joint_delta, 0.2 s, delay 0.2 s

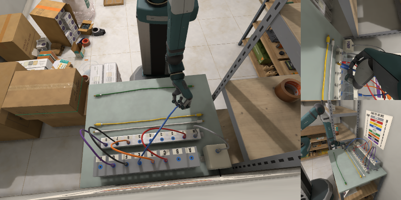R joints -12 49 127 -55 -46, 574 95 105, 55 -33 -77, 66 73 16, 0, tips 18 36 106, 20 53 108, 6 45 63. Torso joints 707. Base. Camera 884 -10 827, -44 -3 -90, -1 100 -3

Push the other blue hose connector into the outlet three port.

R559593432362248501t501513493i502488492m500500501 B500500500
